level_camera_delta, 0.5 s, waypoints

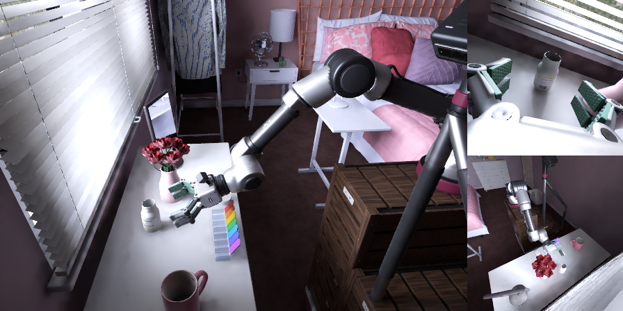R -176 590 652, -92 35 -19, -20 0 98, 112. Camera 667, 0 53 85, 100 -1 0

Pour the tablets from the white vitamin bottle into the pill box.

R451527494500500500474
